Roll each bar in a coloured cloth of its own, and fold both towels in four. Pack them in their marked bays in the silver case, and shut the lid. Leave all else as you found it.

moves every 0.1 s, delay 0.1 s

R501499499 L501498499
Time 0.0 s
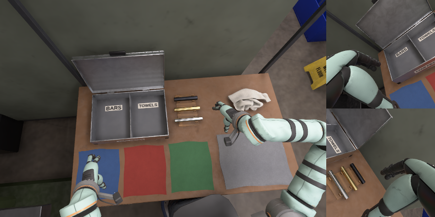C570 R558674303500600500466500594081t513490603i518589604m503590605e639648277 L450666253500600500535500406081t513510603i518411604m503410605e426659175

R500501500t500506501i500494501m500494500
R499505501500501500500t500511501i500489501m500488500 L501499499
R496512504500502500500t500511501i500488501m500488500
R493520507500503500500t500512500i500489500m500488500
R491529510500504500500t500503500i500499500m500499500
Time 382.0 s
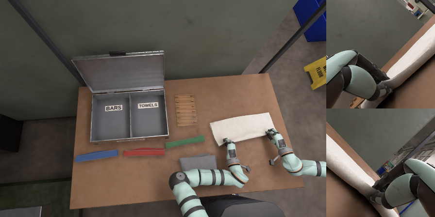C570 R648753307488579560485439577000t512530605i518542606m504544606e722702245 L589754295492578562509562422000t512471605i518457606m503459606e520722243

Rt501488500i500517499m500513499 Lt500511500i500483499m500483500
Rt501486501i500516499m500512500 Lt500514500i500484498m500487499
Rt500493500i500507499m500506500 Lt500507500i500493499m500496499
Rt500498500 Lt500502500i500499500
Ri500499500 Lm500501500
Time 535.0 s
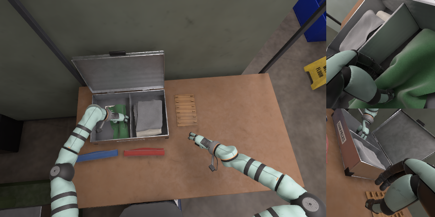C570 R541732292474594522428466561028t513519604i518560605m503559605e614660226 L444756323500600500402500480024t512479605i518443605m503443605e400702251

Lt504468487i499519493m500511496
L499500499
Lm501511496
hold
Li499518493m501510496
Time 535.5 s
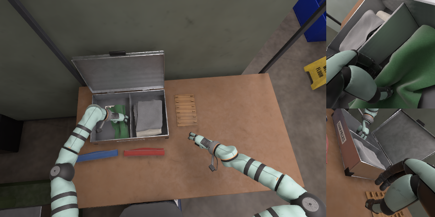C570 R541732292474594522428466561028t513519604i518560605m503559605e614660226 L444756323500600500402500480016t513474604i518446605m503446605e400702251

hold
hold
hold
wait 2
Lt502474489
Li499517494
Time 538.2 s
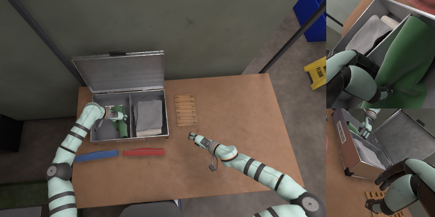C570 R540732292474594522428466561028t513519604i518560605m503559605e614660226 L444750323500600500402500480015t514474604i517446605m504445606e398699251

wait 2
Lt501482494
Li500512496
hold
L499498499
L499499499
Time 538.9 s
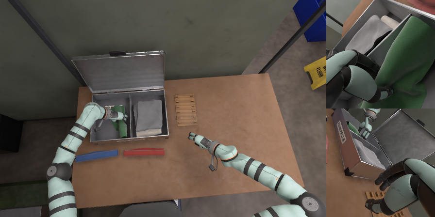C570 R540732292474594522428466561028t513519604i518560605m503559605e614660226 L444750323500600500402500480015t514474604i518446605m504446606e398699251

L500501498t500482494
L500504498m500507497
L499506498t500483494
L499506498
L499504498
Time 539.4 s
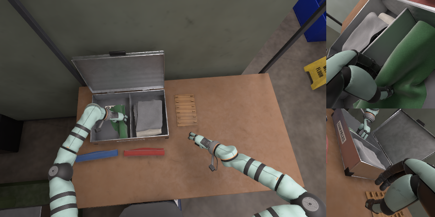C570 R540732292474594522428466561028t513519604i518560605m503559605e614660226 L444753323500600500402500480015t514474604i518446605m504446606e399701251

L499501499t501482494
L500499499m500507497
L500498498
hold
Lt501481493i499512496
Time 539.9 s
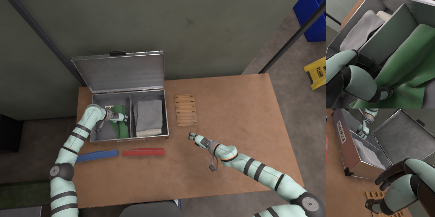C570 R540732292474594522428466561028t513519604i518560605m503559605e614660226 L444755323500600500402500480015t514474604i518446605m504446605e399702251

hold
hold
L500498498t500484495i499510497m500505498
Lt499496498i500502499m500499499
Lt499507500i500493500m500492500
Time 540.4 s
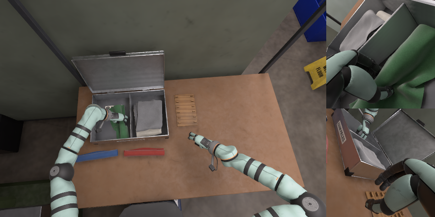C570 R540732292474594522428466561028t513519604i518560605m503559605e614660226 L444755323500600500402500480015t514474604i518446605m503446605e399702251

Lt499511500i500491500m500491500
Lt499511500i500491500m500491500
Li500495500m500496500
Lt500503500i500499500
hold
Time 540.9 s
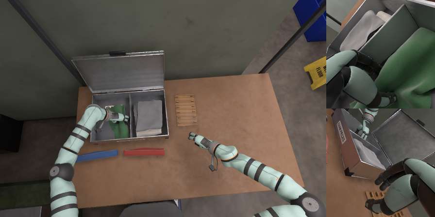C570 R541732292474594522428466561028t513519604i518560605m503559605e614660226 L444755322500600500402500480037t512486604i518435605m503436605e399702251

L499498499t500499500
hold
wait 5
L500497499
L500496499
L499495500
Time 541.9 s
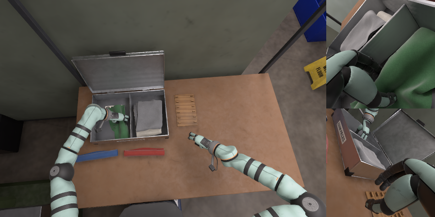C570 R540732292474594522428466561028t513519604i518560605m503559605e614660226 L444755323500600500402500480036t513485604i518436605m503436605e400702251

L499495502
L500498503
L500501503
L500502501
L500503499
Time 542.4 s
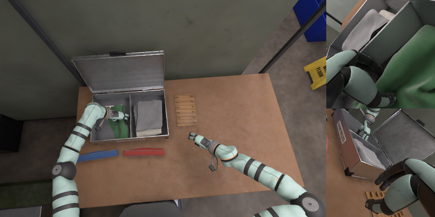C570 R541732292474594522428466561028t513519604i518560605m503559605e614660226 L444754325500600500402500480036t513485604i518436605m503436605e402701253

L499503499500500500500
hold
L499500498
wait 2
Lt500495500i500506500m500506500
Lt500489500i500511500m500511500
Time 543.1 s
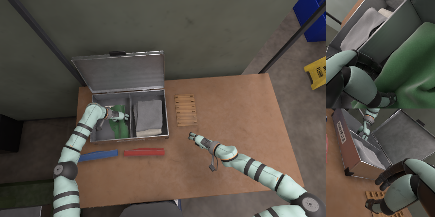C570 R541732292474594522428466561028t513519604i518560605m503559605e614660226 L444756325500600500402500480036t513485604i518436605m503436605e403702253

Lt500489500i500512500m500511500
Lt501492499i500506499m500502499
Lt502481494i500513496m500506497
Lt503470488i499520492m500510496
Lt503470488
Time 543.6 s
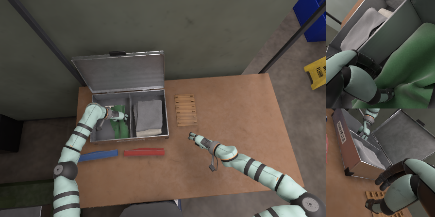C570 R541732292474594522428466561028t513519604i518560605m503559605e614660226 L444756325500600500402500480020t513477604i518444605m503444605e403702253

hold
hold
Li500516494m501508497
Lt503479490
Lt502480491i500515494m501507497
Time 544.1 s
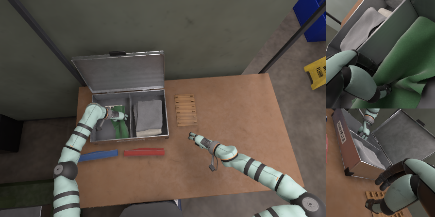C570 R541732292474594522428466561028t513519604i518560605m503559605e614660226 L444756325500600500402500480008t513469603i517449604m503449604e403702253

Lt502480492i500515495
Lt502482493i500514496m500506498
Lt502483493i500513496
Lt501484494i500512496
Lt501486495i500510497m500505498
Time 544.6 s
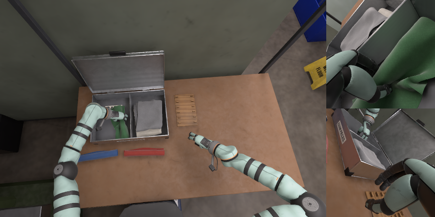C570 R541732292474594522428466561028t513519604i518560605m503559605e614660226 L444756325500600500402500480009t513470603i517449604m504449605e403702253

Lt501489497i500509498m500504499
Lt501490497i499507498
L499498498t501491497i499506498m500503499
Lt500496499i500503499m500502499
L499496499
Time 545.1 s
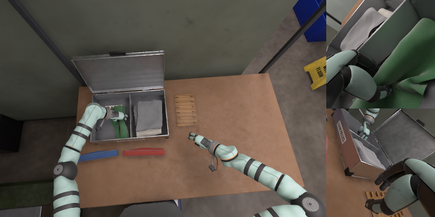C570 R541732292474594522428466561028t513519604i518560605m503559605e614660226 L444756325500600500402500480010t513471603i517449605m503449605e403702253

L500493499t500493498i500505499
L500490498t501490497i499507498m500504499e499493502
L500487498
L500487498t501491498m500504499
L500487498t501492498i500505499m500503499
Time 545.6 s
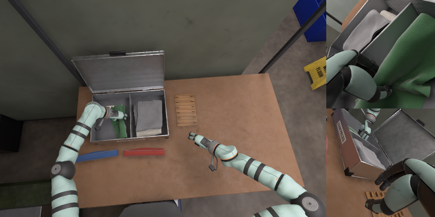C570 R540732292474594522428466561028t513519604i518560605m503559605e614660226 L444753325500600500402500480010t513472604i517449605m503449605e401700253

L500489499t500497499i500502499m500502499
L499492499i500502500
Lt500498500
Lt500496500
Lt500495499
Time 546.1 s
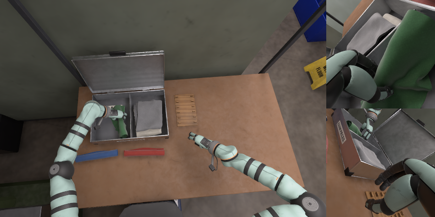C570 R540732292474594522428466561028t513519604i518560605m503559605e614660226 L444750325500600500402500480013t513474605i517449605m503447606e401698253

L500497498t500495499
hold
Lt500496499
hold
Lt500497499
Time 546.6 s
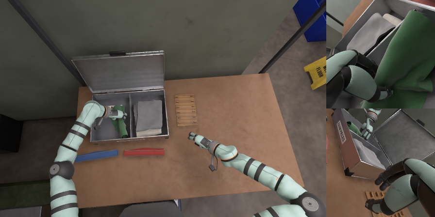C570 R540732292474594522428466561028t513519604i518560605m503559605e614660226 L444750325500600500402500480014t513474605i517449606m503447606e401698253

Li500502499
hold
Lm501502499
hold
hold
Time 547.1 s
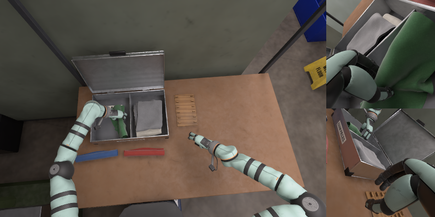C570 R540732292474594522428466561028t513519604i518560605m503559605e614660226 L444750325500600500402500480015t513475605i517449605m503448606e401698253

L500498498m500503499
L499500498t500495499
L499503498
L499505498
L499505498
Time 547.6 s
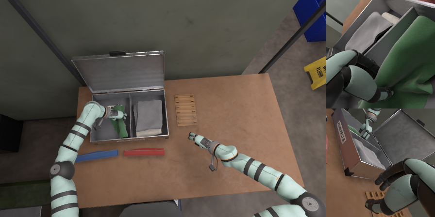C570 R540732292474594522428466561028t513519604i518560605m503559605e614660226 L443752325500600500402500480015t513475605i517448605m503448606e401699253

L499505498
L499503498
L499501498
Lt500496499
L500498499i500502500
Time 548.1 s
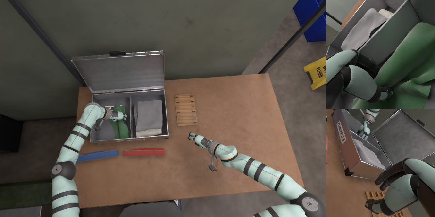C570 R540732292474594522428466561028t513519604i518560605m503559605e614660226 L443755325500600500402500480014t513475605i517448605m503449606e402701253

hold
hold
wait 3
L500497498
hold
hold
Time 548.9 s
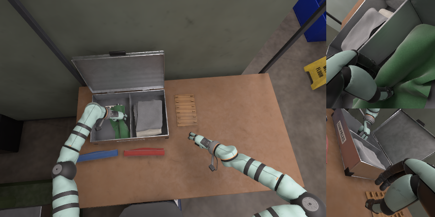C570 R540732292474594522428466561028t513519604i518560605m503559605e614660226 L443755325500600500402500480014t513475605i517448606m503449606e402701253

hold
Lt500497499m500501499
Lt500499500i500499500m500498500
Lt500505500i500493500m500492500
Lt500509500i500489500m500489500
Lt500508499i500491499m500490499
hold
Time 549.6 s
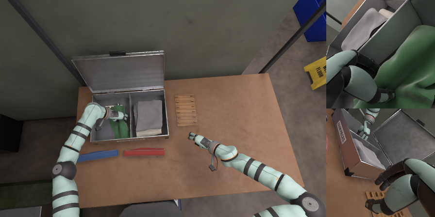C570 R540732292474594522428466561028t513519604i518560605m503559605e614660226 L443755325500600500402500480026t513480605i517441606m503442606e402701253

Lm500498500
Lt500501500
hold
hold
L499497498i500501500
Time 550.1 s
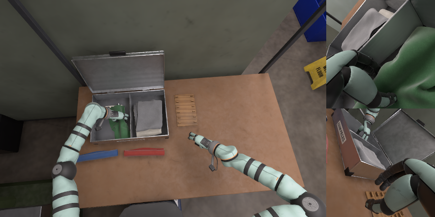C570 R541732292474594522428466561028t513519604i518560605m503559605e614660226 L443755325500600500402500480037t513485604i517436605m503436606e402701253

hold
hold
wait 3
L500498499
L500497499
L499496501
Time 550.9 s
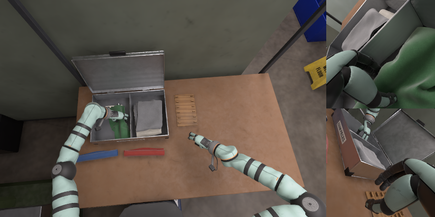C570 R540732292474594522428466561028t513519604i518560605m503559605e614660226 L443755325500600500402500480036t513485604i517437605m503436606e402701253

L499496502
L500500501
L499503500
L499502499
L500501499
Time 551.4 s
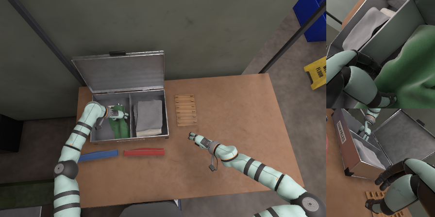C570 R541732292474594522428466561028t513519604i518560605m503559605e614660226 L443755326500600500402500480036t513485604i517437605m503436606e404701254

hold
hold
L499498498
hold
hold
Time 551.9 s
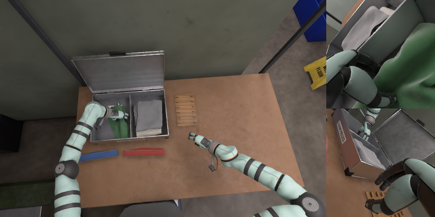C570 R541732292474594522428466561028t513519604i518560605m503559605e614660226 L443756326500600500402500480036t513485604i517437605m503437606e405701254

Lt500497500i500503500m500503500
Lt500491500i500508500m500509500
Lt500490500i500509500m500509500
Lt500492499i500504499m500503499
Lt500499500i500502500m500502500
Lt500496500i500505500m500505500
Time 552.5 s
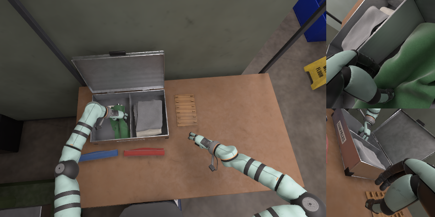C570 R541732292474594522428466561028t513519604i518560605m503559605e614660226 L443756326500600500402500480022t513478605i517443605m503443605e405701254

Li500504500m500505500
Lt500495500i500505500
Lt501488497i500508498m500506498
Lt502477492i500515495m500509496
Lt503471489i499519493m501512495
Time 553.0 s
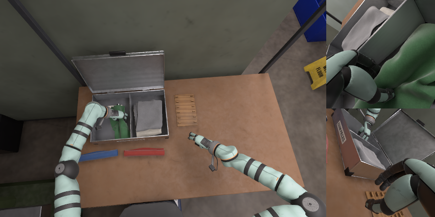C570 R541732292474594522428466561028t513519604i518560605m503559605e614660226 L443755326500600500402500480021t513478605i518445606m503445606e405701254

Lt502474490i499518493m501511495
Lt502476491i499516494m501510496
Lt502477492
Lt501486495i499510497
hold
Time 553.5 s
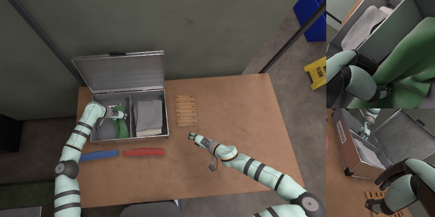C570 R540732292474594522428466561028t513519604i518560605m503559605e614660226 L443756326500600500402500480007t513470603i518451604m504450604e405701254

hold
Lt502486495i500509497
Lt502488496i500508497m500504499
Lt501490497i500507498
Lt501492497i500506498m500503499
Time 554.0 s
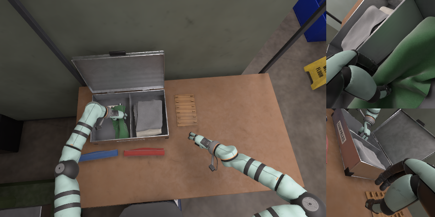C570 R540732292474594522428466561028t513519604i518560605m503559605e614660226 L443756326500600500402500480008t513470603i517450604m504450604e405701254

Lt501493498i500505499
Lt501494499i500504499
Lm500502500
Lt500494499
Lt500495498i500504499
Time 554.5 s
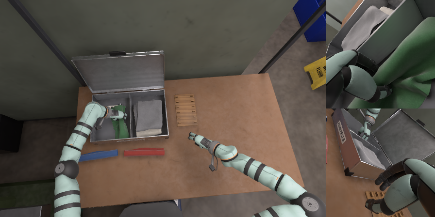C570 R540732292474594522428466561028t513519604i518560605m503559605e614660226 L443756326500600500402500480009t513471604i518450605m504450605e405701254

L500497498t500497499i500503499
Lt500498500i500502500
Lt500498500m500501500
Lt500498500i500501500
hold
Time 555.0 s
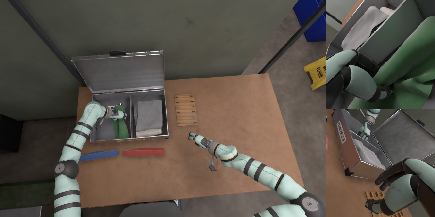C570 R540732292474594522428466561028t513519604i518560605m503559605e614660226 L443756326500600500402500480011t513473604i518449605m504450606e404701254

hold
L499497498t500498500
L500496498
L500494498
L499491498
L499489498
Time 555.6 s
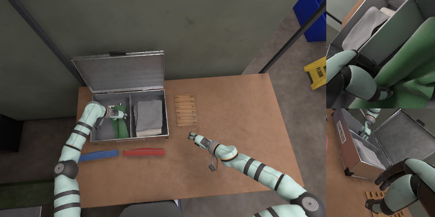C570 R540732292474594522428466561028t513519604i518560605m503559605e614660226 L443755326500600500402500480013t512475605i518449605m504449606e404701254

L500488498
L500488498
L499490498
L499492498
hold
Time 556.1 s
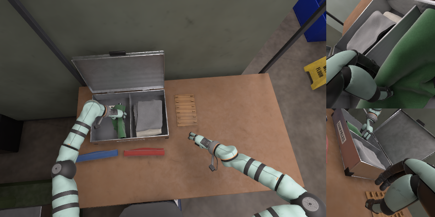C570 R540732292474594522428466561028t513519604i518560605m503559605e614660226 L443751326500600500402500480014t512475605i518449605m504448607e403699254

L500496498
hold
hold
hold
hold
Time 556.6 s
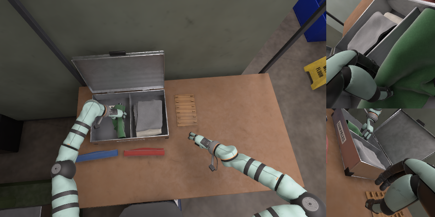C570 R540732292474594522428466561028t513519604i518560605m503559605e614660226 L443750326500600500402500480014t512475605i518450605m504448607e402699254

hold
L500498498
hold
hold
L499497499
hold
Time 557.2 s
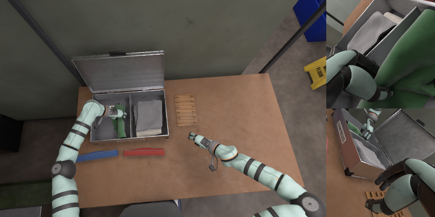C570 R540732292474594522428466561028t513519604i518560605m503559605e614660226 L443750326500600500402500480014t512475605i518449605m504448607e403699254

hold
hold
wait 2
L499498498
L499500498
L500502498
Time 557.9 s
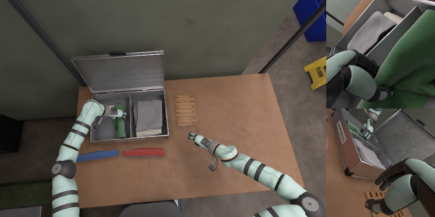C570 R540732292474594522428466561028t513519604i518560605m503559605e614660226 L443750326500600500402500480014t512475605i518449605m504448607e403699254

L500504497
L499505497
L499505498
L499503498
L499500498
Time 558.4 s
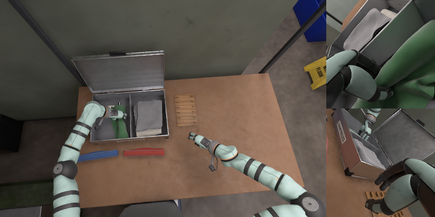C570 R540732292474594522428466561028t513519604i518560605m503559605e614660226 L443754326500600500402500480014t512475605i518449606m504448606e403701253

hold
hold
L500498498
Lt500500499i500499500m499499499
L500497498t500506499i500492500m499492499
L500496498t500510499i500488500m500488499
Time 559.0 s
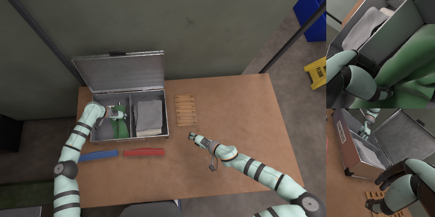C570 R540732292474594522428466561028t513519604i518560605m503559605e614660226 L443755326500600500402500480015t512476605i518448606m504448606e404701253

Lt500509500i500489500m500489499
Lt500506500
Lm500497500
Lt501500500
hold
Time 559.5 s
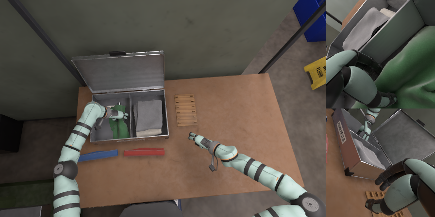C570 R541732292474594522428466561028t513519604i518560605m503559605e614660226 L443754326500600500402500480039t512486605i518435606m503435605e404701253

hold
hold
L499497499
L499496500
L499494501
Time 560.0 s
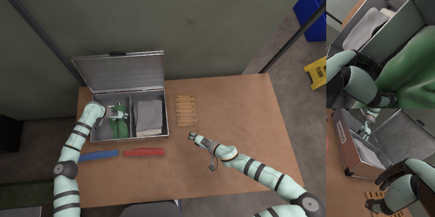C570 R540732292474594522428466561028t513519604i518560605m503559605e614660226 L443754326500600500402500480038t513486605i518435606m503435605e404701253

L499493503501500500500
L498495506504500501500
L498497508506500501500
L497497509508500501500
L497498508508500502500
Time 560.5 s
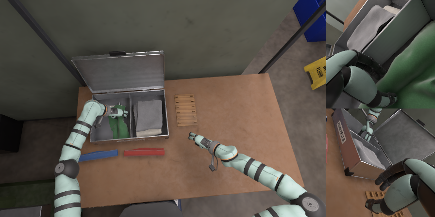C570 R541732292474594522428466561028t513519604i518560605m503559605e614660226 L442753329499600505402500480038t513486605i518435606m503435605e405700254

L497500507507500502500
L498502506506500501500
L499504503504500500500
L499505500
L500503499
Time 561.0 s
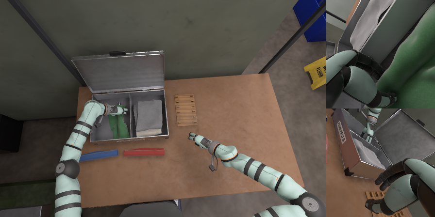C570 R541732292474594522428466561028t513519604i518560605m503559605e614660226 L441754334497599516402500480038t513486605i518435606m503435605e406701254

L500501498
L500500498
hold
Li500501500
hold
Lt500496500i500504500m500503500
Lt500491500i500509500m500509500
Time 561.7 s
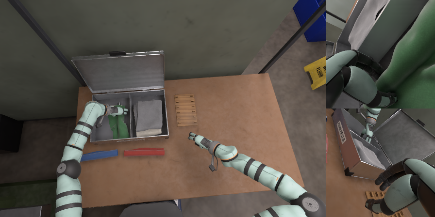C570 R541732292474594522428466561028t513519604i518560605m503559605e614660226 L441755334497599517402500480038t513486605i518435606m503435605e406702254

Lt500488500i500513500m500512500
Lt500494499i500505499m500502499
Lt501482495i500513496m500506498
Lt503472489i499519493m500510496
L499499498t503470487i499521492m500512496
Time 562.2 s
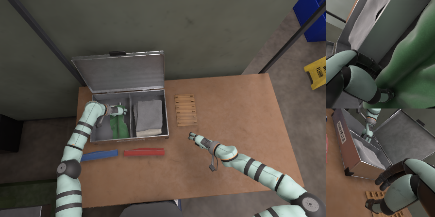C570 R541732292474594522428466561028t513519604i518560605m503559605e614660226 L441755334497599517402500480022t513477604i518444605m503442605e406702254

Li499520493
hold
Lt503471488
hold
Lm501512496
